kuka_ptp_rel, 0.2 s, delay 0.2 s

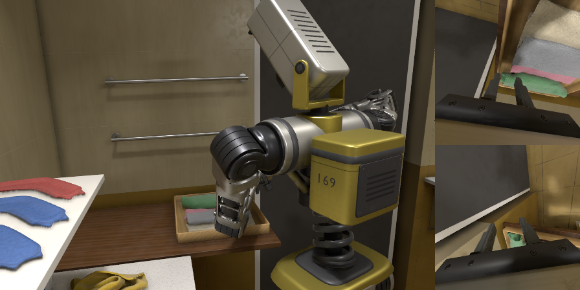R joints 111 63 -125 128 51 -70 4, 448 -287 185, 53 -18 -83, -78 27 -56, 50. L joints 31 -13 -49 90 -2 -91 32, 465 -113 115, 51 -18 -84, 34 94 0, 31. Torso joints 485. Base. Camera -470 559 571, 85 -47 -23, -49 -87 -3

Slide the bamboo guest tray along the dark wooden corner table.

R: PTP_REL {A1 0.09, A2 0.85, A3 -0.13, A4 0.03, A5 -0.12, A6 0.26, A7 -0.73}
L: PTP_REL {A1 -0.88, A2 -0.39, A3 -0.92, A4 -2.21, A5 -0.91, A6 2.39, A7 0.91}
